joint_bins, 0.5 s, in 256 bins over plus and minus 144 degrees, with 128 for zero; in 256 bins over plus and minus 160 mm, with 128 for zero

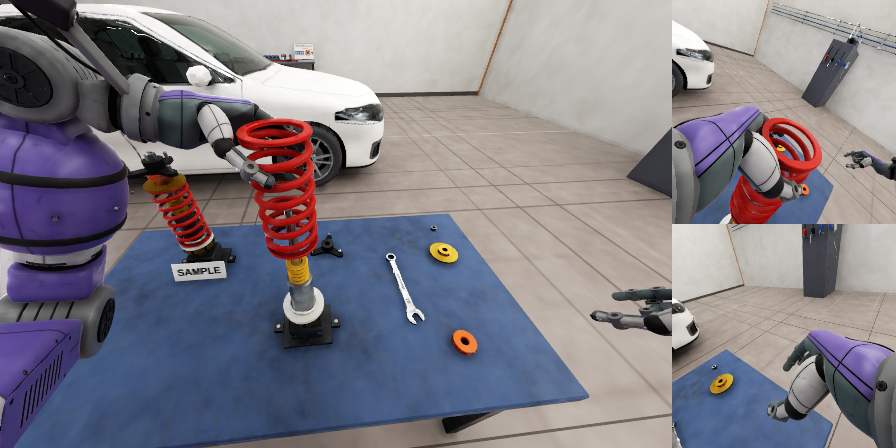R joints 67 111 -60 139 24 -40 140, 438 -370 950, 50 40 -77, 62 -78 0, 33, tips 15 13 124, 15 80 125, 6 43 74, -10 40 66. L joints 72 40 3 123 93 -90 61, 433 126 1141, -21 -81 -55, -97 24 1, 70, tips 15 -8 124, 21 -101 125, 3 -86 126, -13 -94 122. Torso joints 378. Base. Camera 186 15 1266, 75 14 -65, 18 -98 0

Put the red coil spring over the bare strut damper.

128 128 128 128 128 128 128 89 128 128 128 128 128 128 128 128 128 128 128 128 113 126 131 131 124 132 119 147 127 128 129 127 127 128 128 128 128 127 128 128 128 128 128 128
